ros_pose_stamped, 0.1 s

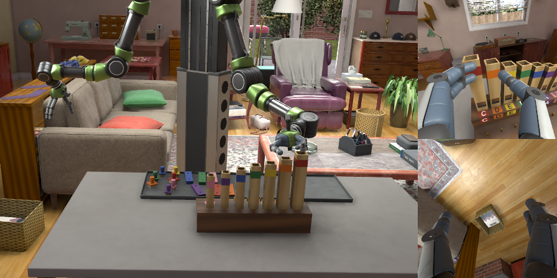R 274 -599 114, 0 0 -100, 100 0 0, 126, tips 0 -75 146, 12 74 147, -12 74 147. L 463 697 243, 92 39 -7, 37 -91 -20, 38, tips 0 28 145, 12 -28 146, -12 -28 146. Base. Camera 1790 1198 722, -81 -49 -31, -53 85 3
right_pose: {position: {x: 0.2741, y: -0.5988, z: 0.1145}, orientation: {x: -0.707, y: -0.707, z: 0.000, w: 0.001}}
right_gripper: {position: 0.1261}
right_thumb: {thumb_x: 0.0000, thumb_y: -0.0748, thumb_z: 0.1456}
right_index: {index_x: 0.0115, index_y: 0.0736, index_z: 0.1467}
right_middle: {middle_x: -0.0115, middle_y: 0.0736, middle_z: 0.1467}
left_pose: {position: {x: 0.4632, y: 0.6970, z: 0.2428}, orientation: {x: -0.728, y: -0.076, z: -0.651, w: 0.203}}
left_gripper: {position: 0.0384}
left_thumb: {thumb_x: 0.0000, thumb_y: 0.0278, thumb_z: 0.1449}
left_index: {index_x: 0.0115, index_y: -0.0278, index_z: 0.1461}
left_middle: {middle_x: -0.0115, middle_y: -0.0276, middle_z: 0.1463}
base: {forward: 0.0000, left: 0.0000, turn_left: 0.000}

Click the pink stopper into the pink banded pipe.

right_pose: {position: {x: 0.2744, y: -0.5985, z: 0.1146}, orientation: {x: -0.707, y: -0.707, z: 0.000, w: 0.001}}
left_pose: {position: {x: 0.4630, y: 0.6410, z: 0.2276}, orientation: {x: -0.684, y: 0.155, z: -0.681, w: 0.209}}
left_gripper: {position: 0.0412}
left_thumb: {thumb_x: 0.0000, thumb_y: 0.0292, thumb_z: 0.1449}
left_index: {index_x: 0.0115, index_y: -0.0284, index_z: 0.1461}
left_middle: {middle_x: -0.0115, middle_y: -0.0277, middle_z: 0.1462}
base: {forward: 0.0000, left: -0.0001, turn_left: 0.000}
